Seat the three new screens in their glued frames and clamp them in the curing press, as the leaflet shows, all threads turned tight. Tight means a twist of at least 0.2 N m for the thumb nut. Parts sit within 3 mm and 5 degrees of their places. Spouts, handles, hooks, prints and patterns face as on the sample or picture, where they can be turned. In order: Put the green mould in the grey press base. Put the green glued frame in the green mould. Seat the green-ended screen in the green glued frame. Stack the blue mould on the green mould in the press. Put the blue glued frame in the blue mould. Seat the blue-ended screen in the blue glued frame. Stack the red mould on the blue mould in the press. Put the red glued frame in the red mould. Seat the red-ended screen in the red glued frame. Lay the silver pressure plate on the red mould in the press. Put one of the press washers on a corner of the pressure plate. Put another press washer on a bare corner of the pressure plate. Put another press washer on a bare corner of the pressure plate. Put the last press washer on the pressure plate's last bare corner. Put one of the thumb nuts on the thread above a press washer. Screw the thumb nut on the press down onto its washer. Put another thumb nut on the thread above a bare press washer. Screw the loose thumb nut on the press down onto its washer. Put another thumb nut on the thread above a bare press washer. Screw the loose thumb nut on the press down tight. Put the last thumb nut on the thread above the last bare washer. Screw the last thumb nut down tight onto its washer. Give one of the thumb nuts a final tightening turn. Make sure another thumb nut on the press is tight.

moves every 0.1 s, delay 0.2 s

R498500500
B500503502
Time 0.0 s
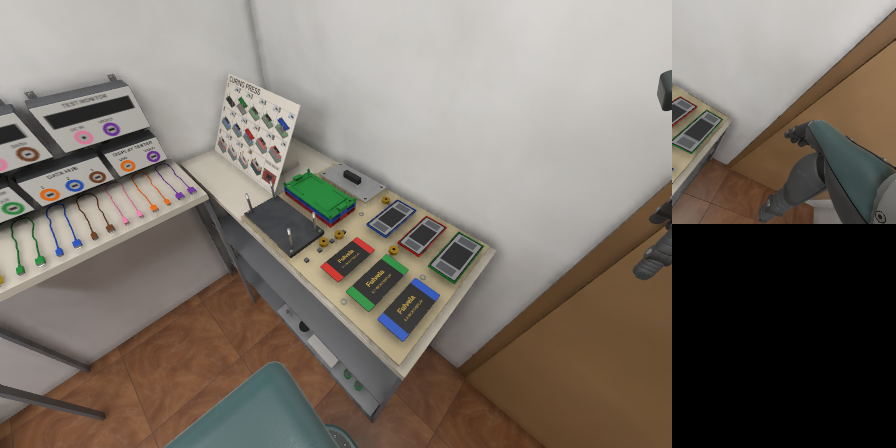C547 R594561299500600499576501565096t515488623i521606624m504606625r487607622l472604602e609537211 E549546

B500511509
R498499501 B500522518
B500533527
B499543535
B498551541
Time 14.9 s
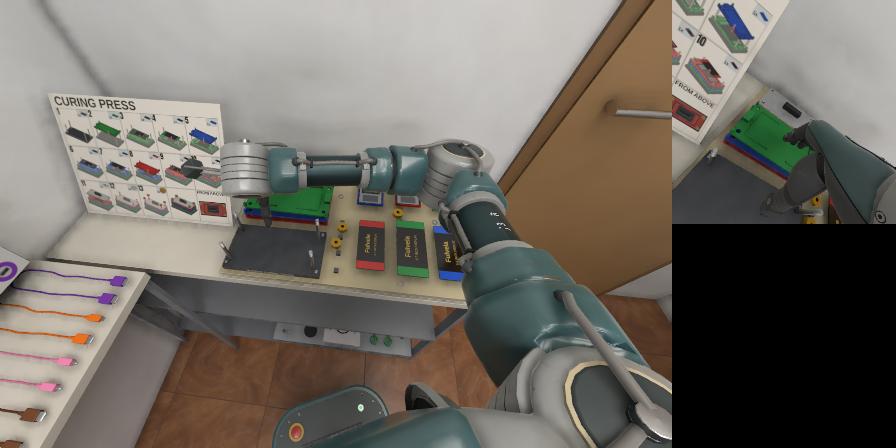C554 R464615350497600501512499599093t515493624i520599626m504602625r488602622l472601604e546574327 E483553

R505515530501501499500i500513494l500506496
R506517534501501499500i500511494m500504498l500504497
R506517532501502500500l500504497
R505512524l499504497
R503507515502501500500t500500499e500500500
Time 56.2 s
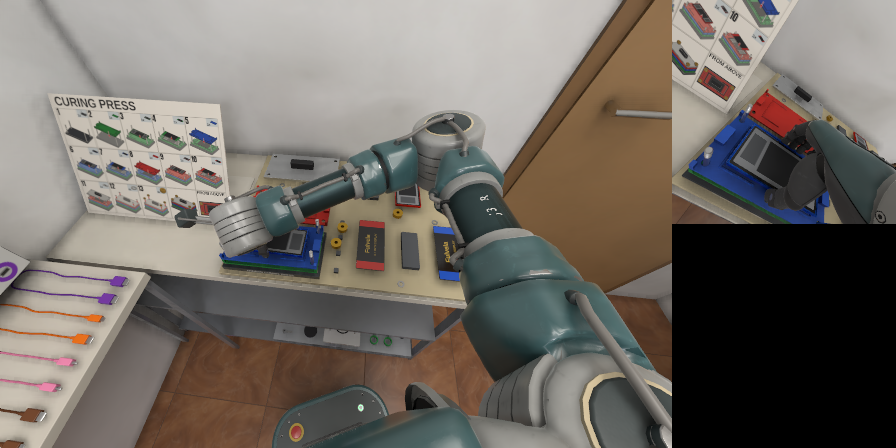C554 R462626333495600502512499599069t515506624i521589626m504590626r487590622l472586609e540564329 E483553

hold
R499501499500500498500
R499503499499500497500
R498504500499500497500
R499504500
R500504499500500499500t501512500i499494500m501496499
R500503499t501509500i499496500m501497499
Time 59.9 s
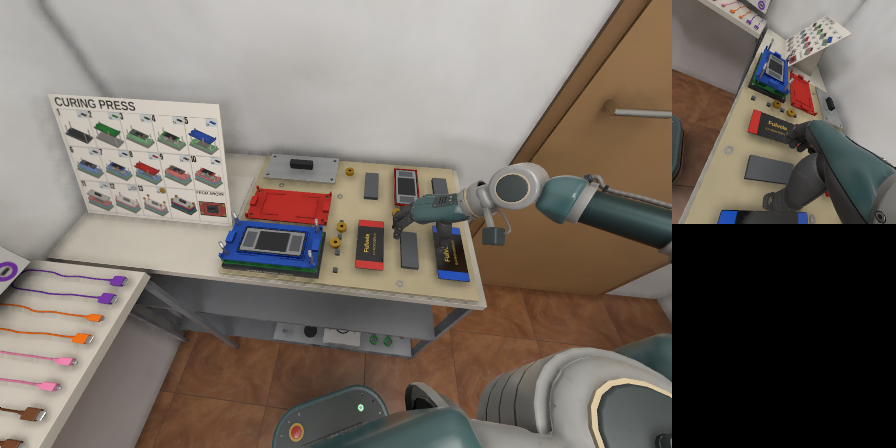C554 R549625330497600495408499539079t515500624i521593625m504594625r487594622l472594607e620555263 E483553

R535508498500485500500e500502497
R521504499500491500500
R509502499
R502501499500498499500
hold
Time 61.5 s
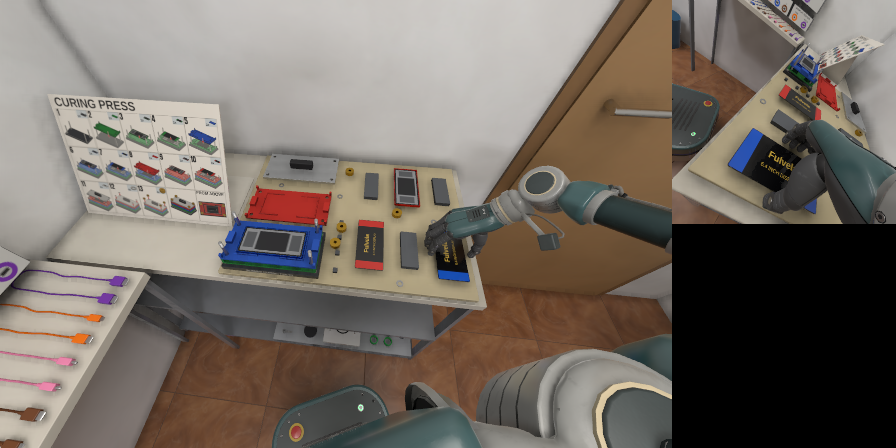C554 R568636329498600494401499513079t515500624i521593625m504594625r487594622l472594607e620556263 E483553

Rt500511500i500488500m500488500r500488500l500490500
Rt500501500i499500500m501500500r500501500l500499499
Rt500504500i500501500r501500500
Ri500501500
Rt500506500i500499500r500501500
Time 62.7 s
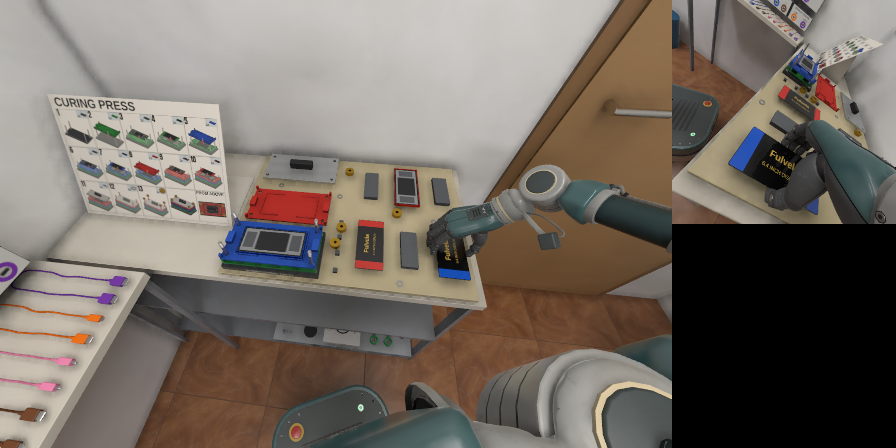C554 R568634329498600494401499514067t515506624i521587625m504587625r488587622l473583610e620556262 E483553

R444481501500523500500
R442487501500522500500
R445490501500520500500
R446491501500520501500
R447491501500520501500
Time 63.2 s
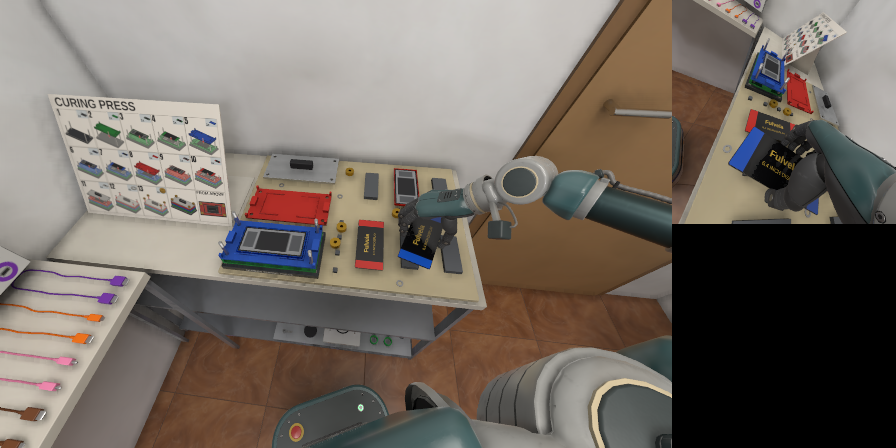C554 R542620331497600495414500551067t515506624i521587625m504587625r487587622l473583610e619555267 E483553

R447490501500520500500
R445490502501521500500e473500556
R442490502501522501500e462497563
R440489502501523501500e448496568
R438489501500524500500
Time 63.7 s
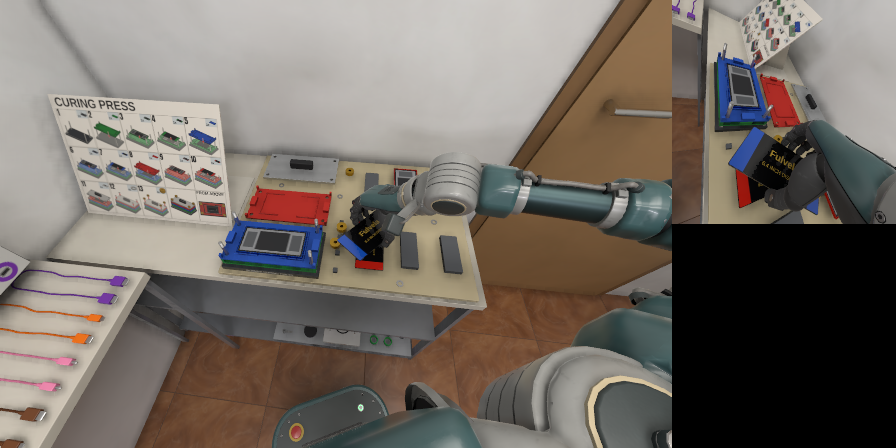C554 R512616332495600496439500579067t515506624i521587625m504587625r487587622l473583610e606555295 E483553

R436488501500524500500
R436490501500524500500
R437496501501524500500
R440506500501523500500e416508527
R454523499500522500500e430515514
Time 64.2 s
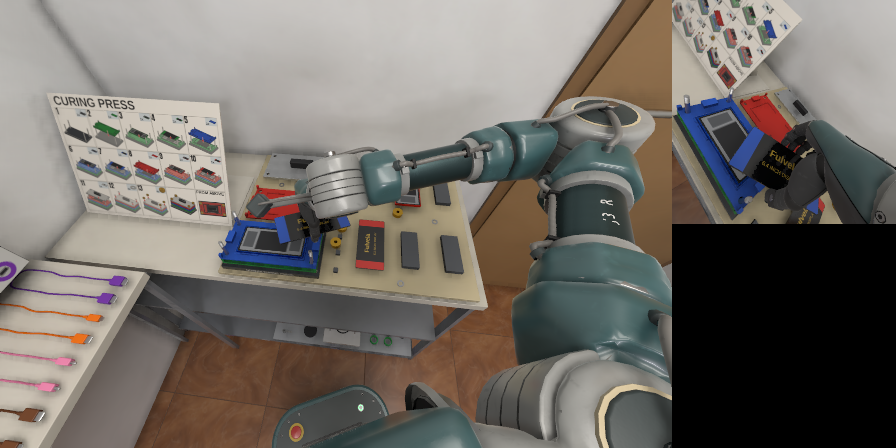C554 R482610333495600499474500597067t515506624i521587625m504587625r487587622l473583610e573554322 E483553

R471537499500519501500e452522505
R487534499501513501500e473523500
R496522499501506500500t501504500e489515499
R499510499500502500500
hold
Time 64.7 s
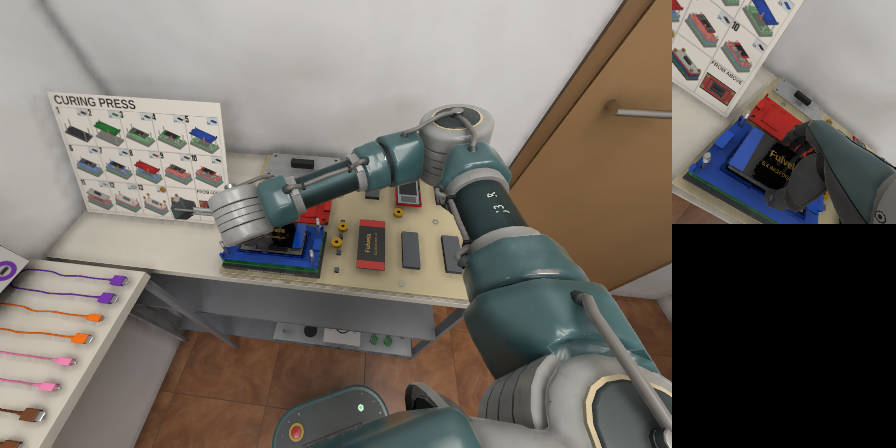C554 R462624334495600502512499599067t515506624i521587625m504587625r487587622l473583610e540564329 E483553

hold
hold
hold
R500501498500499500500
R500503497500498500500
R500505498
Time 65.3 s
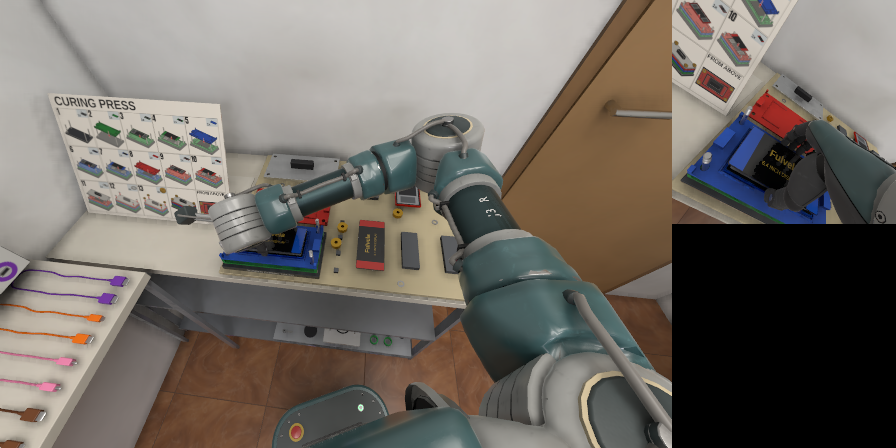C554 R462626334495600501512499599067t515506624i521587625m504587625r487587622l473583610e540565329 E483553

R500504499t500503500i500498500
R500502499t500501500i500499500m500499500
Rt500499500i500501500m500501500r500501500
R500499499t500499500i500502500m500502500r500502500l500502500
Rt500498500i500502500m500503500r500503500
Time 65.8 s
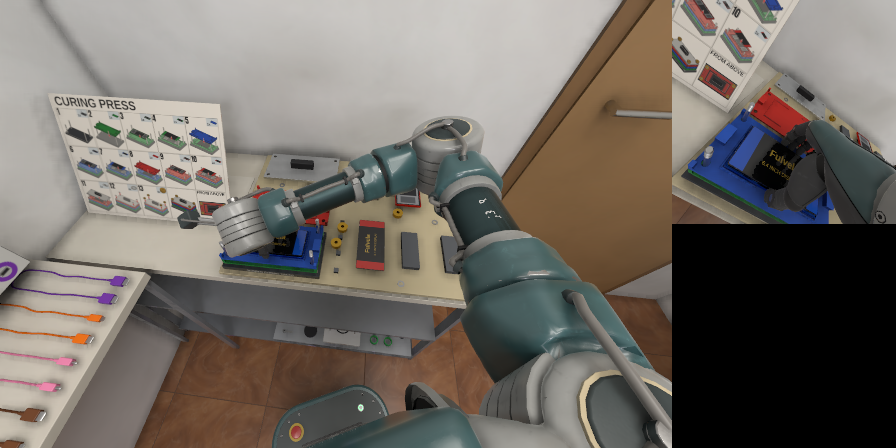C554 R462628334495600501511499599068t515505624i521587625m504587625r487587622l473583610e541566329 E483553

Rt500497500i500503500m500503500r500503500l500503500
Rt500495500i500504500m500504500r500504500l500506499
Rt500497500l500507498
Rl500506498
R499499499
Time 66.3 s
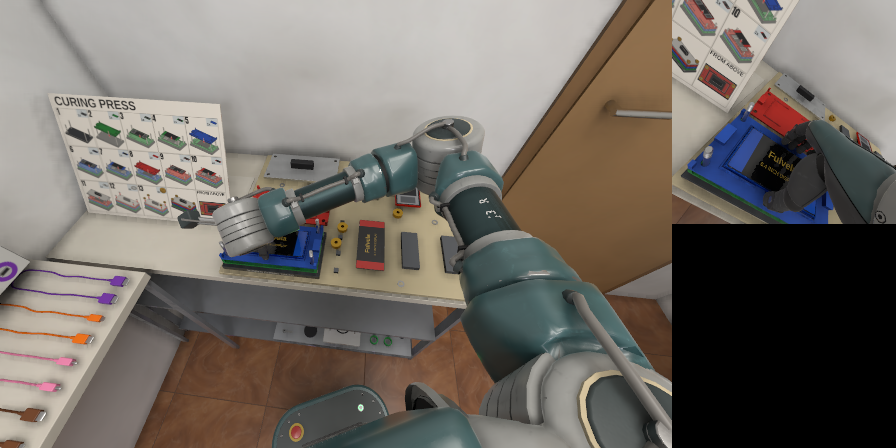C554 R462628334495600501511499599076t515501624i521592625m504592625r487592622l473590609e541566329 E483553

R499495499
R499490498
R500488498
R500489499
R499493499
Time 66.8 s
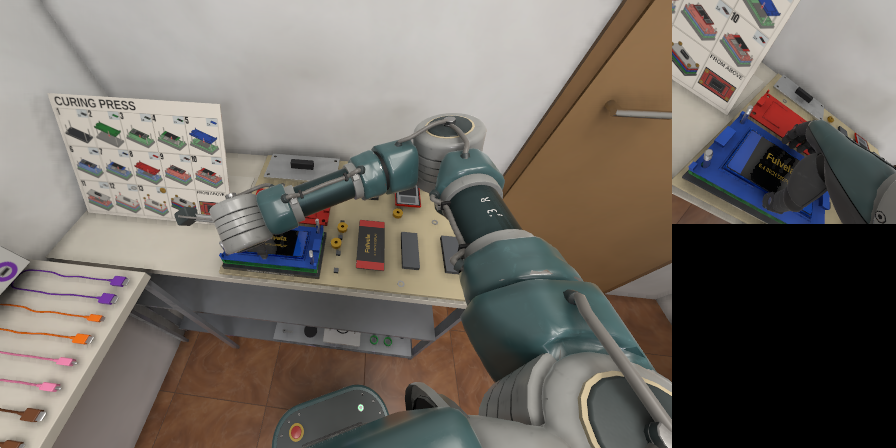C554 R462624334495600501511499599078t515500624i521593625m504593625r487593622l473594607e541564329 E483553

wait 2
R500500499
hold
Rt500499500i500502500m500501500r500499500
Rt500495500i501507500m500504500r500484497l501493502
Rt500491500i502508500m501509500r501461483l503470501
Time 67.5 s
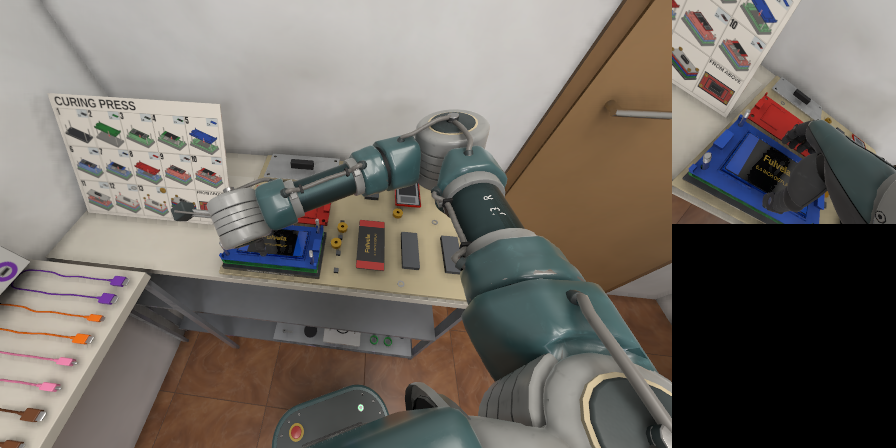C554 R462623334495600501511499599078t515500624i521593625m504593625r487593622l473594607e541563329 E483553

Rt500490499i502507500m502511500r502453459l507447480
Rt500493499i501506499m502509500r502467450l506455456
Ri501504499r502487464l503479454
Rl500498473
Rr500500496l500501494
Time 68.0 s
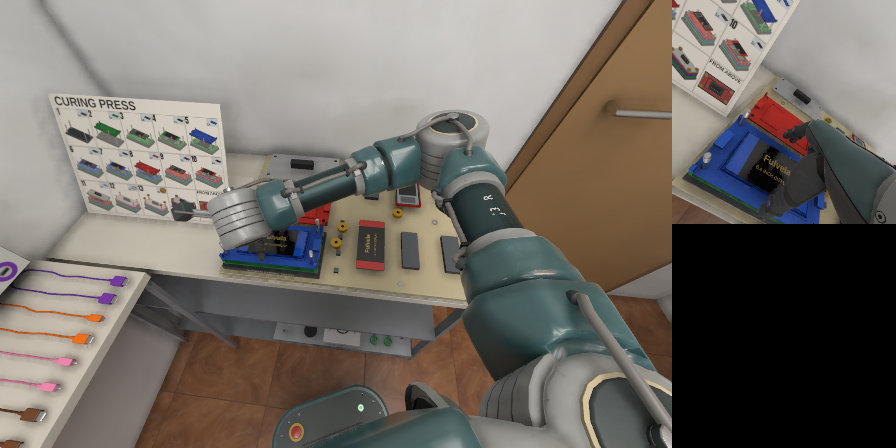C554 R462623334495600501511499599096t515489623i523604625m506605626r489541575l480538577e541563329 E483553

R499498499t500502501i500497501m500497500l500500497
R501493500501499500500t500508501i500492501m500492500
R504487503501496500500t500512501i500488501m500489500
R514484513503485499500t500513501i500489500m500489500e532482499
R523485523505474499500i500490500m500489500e554479494
